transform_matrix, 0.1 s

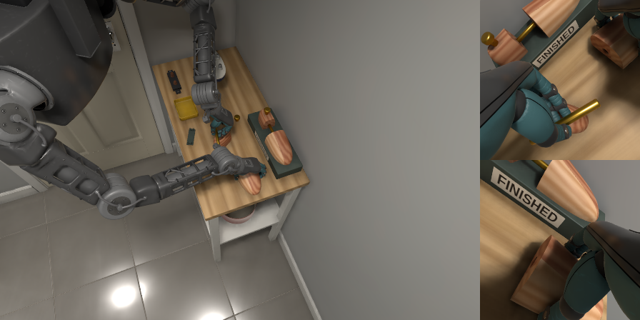R 515 50 21, 0 0 -100, 84 55 0, 79, tips 15 0 124, 21 94 125, 4 94 126, -13 91 122. L 366 158 100, -30 -12 -94, -86 -38 33, 7, tips 15 -34 124, 23 -55 125, 6 -56 125, -10 -43 56. Base. Camera 558 -513 1108, -7 49 -87, 98 21 4
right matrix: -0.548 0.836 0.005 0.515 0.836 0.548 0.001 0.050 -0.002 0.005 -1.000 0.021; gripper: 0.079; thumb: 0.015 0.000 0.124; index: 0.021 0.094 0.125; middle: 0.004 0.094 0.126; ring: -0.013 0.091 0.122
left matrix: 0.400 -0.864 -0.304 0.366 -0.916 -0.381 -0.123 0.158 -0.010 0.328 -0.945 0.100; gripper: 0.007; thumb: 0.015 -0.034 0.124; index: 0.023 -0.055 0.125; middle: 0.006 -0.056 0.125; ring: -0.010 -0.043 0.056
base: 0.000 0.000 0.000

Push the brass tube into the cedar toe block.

right matrix: -0.548 0.836 0.004 0.515 0.836 0.548 0.002 0.050 -0.001 0.005 -1.000 0.021; gripper: 0.064; thumb: 0.016 0.032 0.122; index: 0.020 0.075 0.126; middle: 0.005 0.084 0.125; ring: -0.012 0.087 0.122
left matrix: 0.488 -0.772 -0.407 0.416 -0.873 -0.438 -0.217 0.150 -0.011 0.461 -0.887 0.099; gripper: 0.000; thumb: 0.016 -0.048 0.120; index: 0.022 -0.048 0.123; middle: 0.005 -0.049 0.122; ring: -0.010 -0.042 0.056
